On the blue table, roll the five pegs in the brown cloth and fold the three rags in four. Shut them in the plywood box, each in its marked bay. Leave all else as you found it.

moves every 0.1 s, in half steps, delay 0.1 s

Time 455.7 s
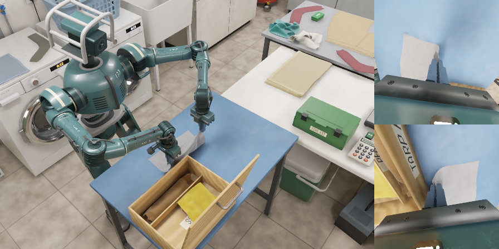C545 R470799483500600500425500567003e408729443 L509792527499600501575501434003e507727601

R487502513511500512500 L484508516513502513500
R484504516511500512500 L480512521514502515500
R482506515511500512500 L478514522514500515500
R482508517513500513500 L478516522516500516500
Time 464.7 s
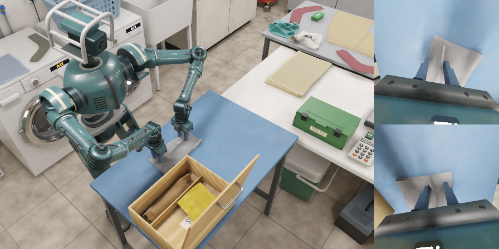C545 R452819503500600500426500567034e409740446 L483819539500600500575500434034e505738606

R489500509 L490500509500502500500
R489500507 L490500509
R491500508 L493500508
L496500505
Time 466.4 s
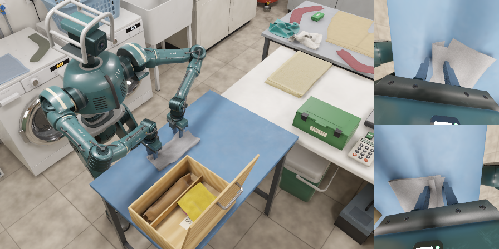C545 R445819509497600503425496566034e410742446 L476819545496600503575505434034e504738610

L494500504502500501500
hold
hold
hold
L503500499
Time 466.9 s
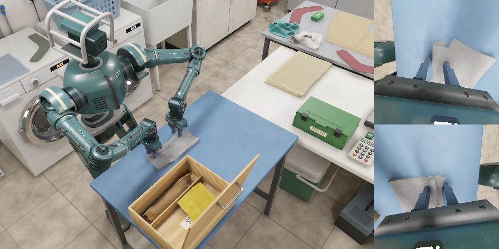C545 R445819510496600503425495566034e410742447 L475819546496600504575506434034e504739610

L503500497500500500503
L506500496
L506500496
L506500496
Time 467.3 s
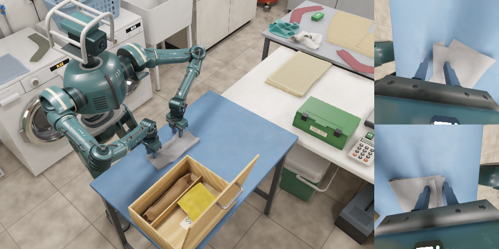C545 R445819510496600503425495566034e410742447 L476819546496600504575506434037e504739609

L506500496500502500504
L506500496
L506500496
L506500496
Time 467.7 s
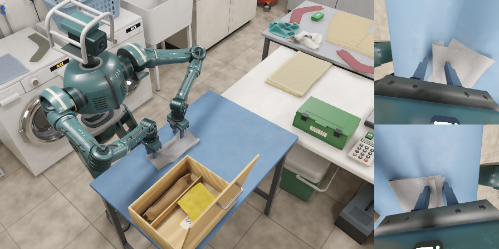C545 R445819510496600503425495566034e410742447 L477819545496600504574506433041e504738609

L506500496500500500503
L506500496e502496494
L504500495e503494492
L504502495
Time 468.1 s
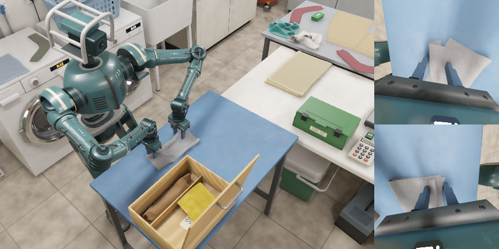C545 R445819510496600503425495566034e410742447 L479819544496600504574506433044e505738608

L503502497
L503500499
hold
hold
hold
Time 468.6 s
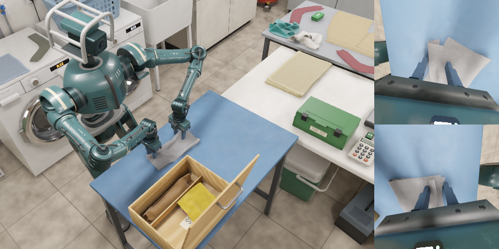C545 R445819510496600503425495566034e410742447 L479819543496600504574506433044e505738607

R498500499500502500497 L500494500
L501486503
R500500500500500500495 L501480503
R500500500500500500493 L501478504499500497497
L499482508499498497500
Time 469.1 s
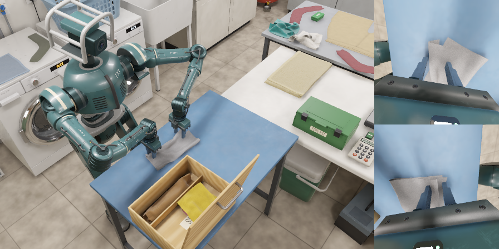C545 R444819510496600503426495567027e410742447 L479816543496600504574506433044e505737608

R500500500500500500497 L499488515500496500497
L500494519500494500500
R500500500500500500496 L501496522500494500497
R500500500 L503498522499494497500
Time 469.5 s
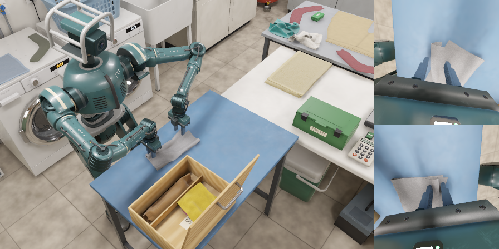C545 R444819510496600503426495567021e410742447 L479813546497600503576504435039e504735612

R500500500500500500497 L503500522499494497500
L502502520
R500500500500500500496 L501506515498496499497
L501510509499494497500
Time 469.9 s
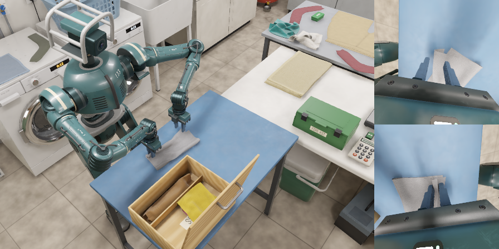C545 R444819510496600503426495567014e410742447 L480813550498600502579503438036e501735617

R500500500500500500497 L502514507497494497500
L501516504497496497500
R500500500500500500497 L501514503
L500512500
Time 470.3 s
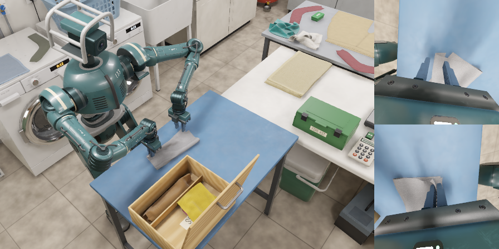C545 R444819510496600503426495567004e410742447 L480816552500600500581500441033e500735620

L500512500
L500510500
L500508500
hold
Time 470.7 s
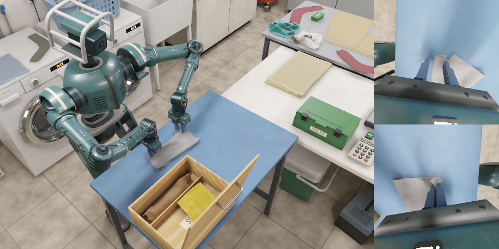C545 R444819510496600503426495567002e410742447 L480818552500600500581500441033e501736619

hold
hold
L500502500
L500504500
L500506500
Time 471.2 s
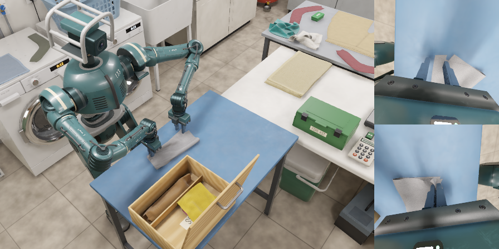C545 R444819510496600503426495567002e410742447 L480819552500600500581500441033e501736619

L500506500
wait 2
L500506500500498500497
L503504499
L503504499500500500494
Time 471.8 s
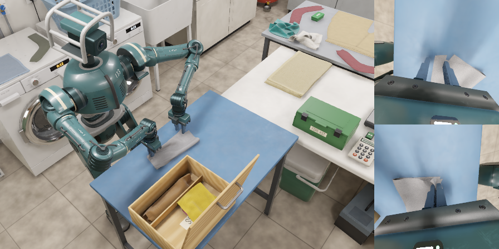C545 R444819510496600503426495567002e410742447 L480819552501600500581499442033e501737619

L503504499
L502506501502500501497
L503506499
L502504501501500503497
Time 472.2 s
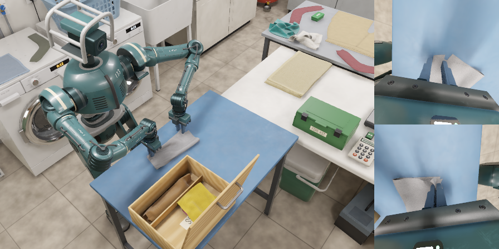C545 R444819510496600503426495567002e410742447 L481819552501600499581499442024e501737619

L503504499
L502506501502500501497
L503506499
L503506499500500500496
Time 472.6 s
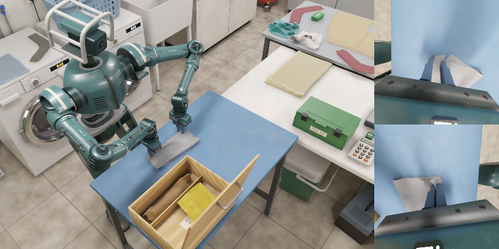C545 R444819510496600503426495567002e410742447 L481819551500600500581499442018e501737618

hold
L502504501500500500497
L503504499502500501500
L503506499502500501497
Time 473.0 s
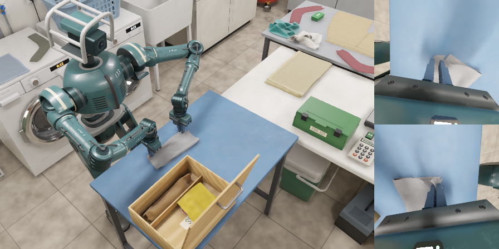C545 R444819510496600503426495567002e410742447 L481819551501600499581499442012e501737618

hold
L502504501500500500495
L504506499
hold
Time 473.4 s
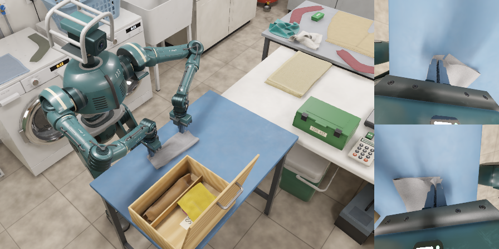C545 R444819510496600503426495567002e410742447 L482819551501600500581499442000e501737618

L503504499
hold
hold
L502506501
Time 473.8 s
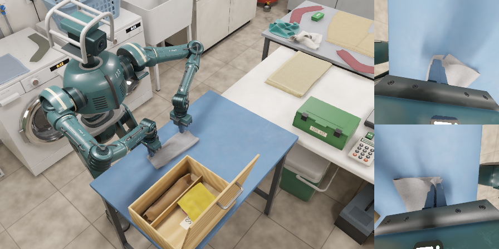C545 R444819510496600503426495567002e410742447 L482819550501600500581499442000e501737618

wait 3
L499504502
L496504505
L495504509
L492504510
L492504512
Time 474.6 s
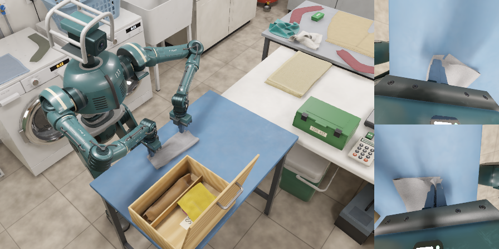C545 R444819510496600503426495567002e410742447 L482819551501600499581499442000e501737618

L490502511
L490504511
L492504510
L492504510
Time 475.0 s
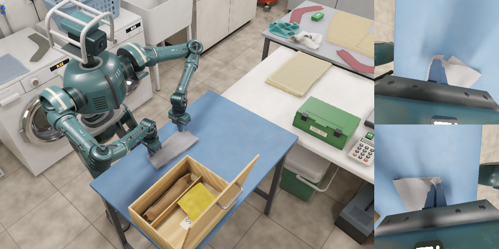C545 R444819510496600503426495567002e410742447 L480819553501600499581499442000e500737620

L492504512
L490502511
L490504511
L493504508
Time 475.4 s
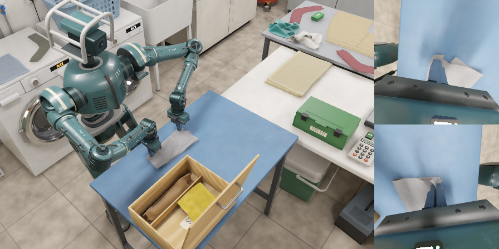C545 R444819510496600503426495567002e410742447 L478819555501600499581499442000e499736621

hold
hold
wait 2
L499498502
L499496502
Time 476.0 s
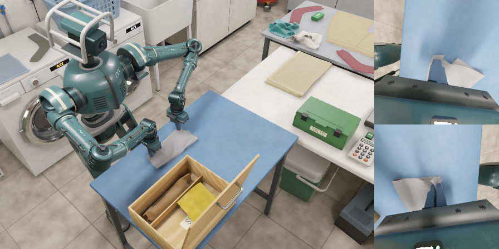C545 R444819510496600503426495567002e410742447 L478819555501600499581499442000e499736622

L500494500
L500492500500500500508
L501492498
L503494499500500500513
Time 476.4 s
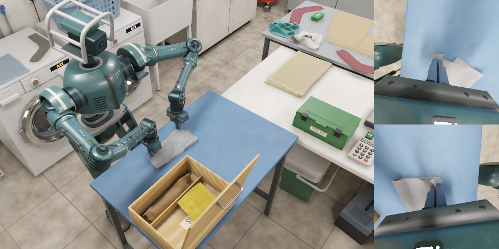C545 R444819510496600503426495567002e410742447 L478818556501600500581499442006e499736623

L503496497
L504498495500500500510
L504500495
L506500496500500500509
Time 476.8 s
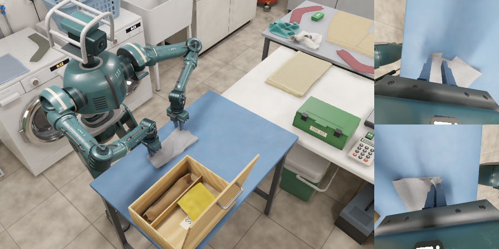C545 R444819510496600503426495567002e410742447 L478817555501600500581499442025e499736622

L504498495
L504498495500500500506
L503500497
L503502497
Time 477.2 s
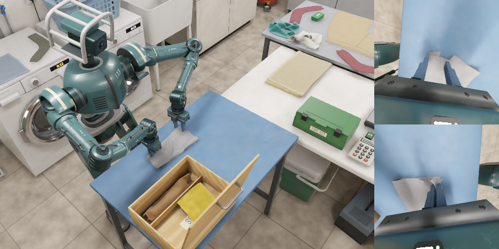C545 R444819510496600503426495567002e410742447 L479817554501600500581499442039e499736622

L501506496
L501508498
L502508501
L503508499
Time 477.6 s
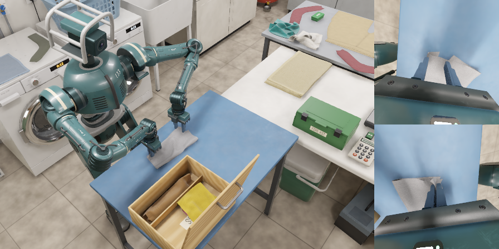C545 R444819510496600503426495567002e410742447 L479818554501600500581499442039e500736621

L501508498
L501506498
hold
hold
hold
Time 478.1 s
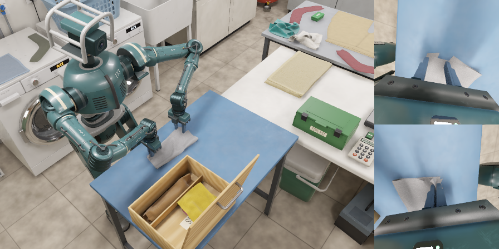C545 R444819510496600503426495567002e410742447 L480819553501600500581499442039e500737620

L500502500501500503500
hold
hold
L500502500502500501500
hold
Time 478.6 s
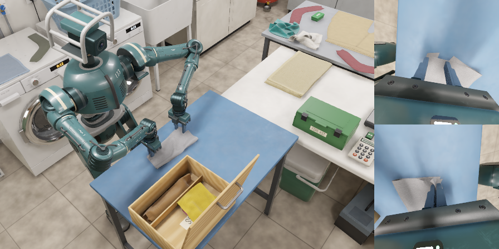C545 R444819510496600503426495567002e410742447 L480819553500600500581501442039e500737620

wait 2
L500504500
L500506500
hold
L500506500
L500508500
L500508500499500502496
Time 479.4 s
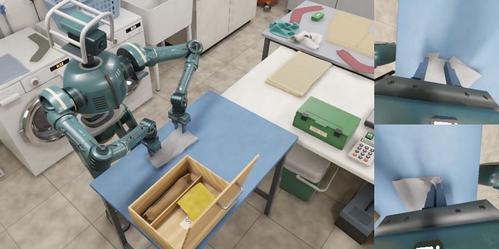C545 R444819510496600503426495567002e410742447 L480819553500600501581501442039e500737620

L503508499
L503508499501500503494
L503506499
L503508499500502500497
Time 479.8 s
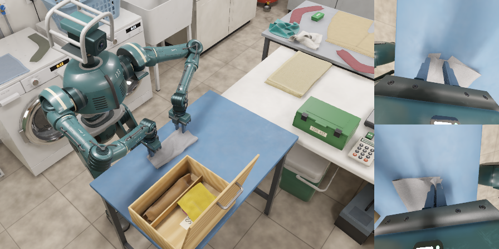C545 R444819510496600503426495567002e410742447 L480819553499600501581501442032e500737620

hold
L502508501502500501497
L503508499
L503508499499500502497
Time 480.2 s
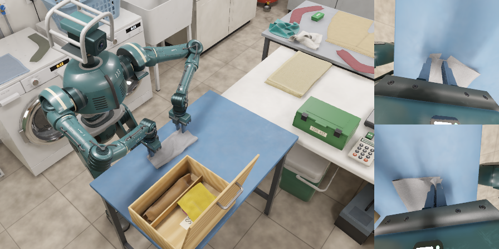C545 R444819510496600503426495567002e410742447 L480819553499600501581501442026e500737619

L504506499499500502500
L503508499500500500497
L503508499
L503508499502500501497
